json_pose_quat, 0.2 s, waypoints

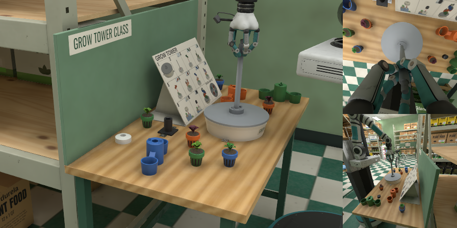R 388 172 301, 0 2 -100, -54 -84 -1, 19, tips 0 -9 144, 9 -13 144, 22 -5 142, 12 16 140, -3 9 140. Base. Camera -340 1500 655, 57 -73 -37, -78 -62 2
{"arm": {"position": [0.388, 0.172, 0.301], "rotation": [0.008, -0.959, 0.282, 0.003], "gripper": 0.019, "thumb": [0.000, -0.009, 0.144], "index": [0.009, -0.013, 0.144], "middle": [0.022, -0.005, 0.142], "ring": [0.012, 0.016, 0.140], "little": [-0.003, 0.009, 0.140]}, "base": [0.000, 0.000, 0.000]}

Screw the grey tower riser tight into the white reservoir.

{"arm": {"position": [0.394, 0.166, 0.307], "rotation": [0.001, -0.958, 0.288, -0.002], "gripper": 0.007, "thumb": [0.000, -0.011, 0.144], "middle": [0.022, -0.004, 0.142], "ring": [0.011, 0.016, 0.140], "little": [-0.004, 0.009, 0.140]}}
